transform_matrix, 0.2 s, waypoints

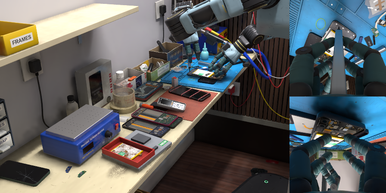R 378 -23 44, 54 46 -70, -66 75 -1, 20, tips 18 -18 131, 19 18 131, -19 18 131, -19 -18 131. L 471 3 87, -12 -12 -99, 75 -67 -1, 7, tips 19 13 131, 19 -10 131, -19 -4 129, -19 6 130. Base. Camera -528 1255 645, 66 -62 -42, -70 -71 -5
right matrix: -0.519 -0.660 0.542 0.378 -0.470 0.751 0.464 -0.023 -0.714 -0.014 -0.700 0.044; gripper: 0.020; thumb: 0.018 -0.018 0.131; index: 0.019 0.018 0.131; middle: -0.019 0.018 0.131; ring: -0.019 -0.018 0.131
left matrix: 0.655 0.746 -0.123 0.471 0.736 -0.666 -0.118 0.003 -0.170 -0.013 -0.985 0.087; gripper: 0.007; thumb: 0.019 0.013 0.131; index: 0.019 -0.010 0.131; middle: -0.019 -0.004 0.129; ring: -0.019 0.006 0.130
base: 0.000 0.000 0.000

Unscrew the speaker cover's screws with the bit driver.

right matrix: -0.531 -0.659 0.533 0.379 -0.466 0.752 0.466 -0.023 -0.708 0.000 -0.707 0.033; gripper: 0.026; thumb: 0.021 -0.023 0.132; index: 0.019 0.020 0.132
left matrix: 0.968 0.178 -0.175 0.468 0.178 -0.984 -0.015 0.011 -0.175 -0.016 -0.984 0.087; gripper: 0.000; thumb: 0.019 -0.002 0.125; index: 0.018 0.015 0.117; middle: -0.019 0.015 0.118; ring: -0.019 -0.015 0.118
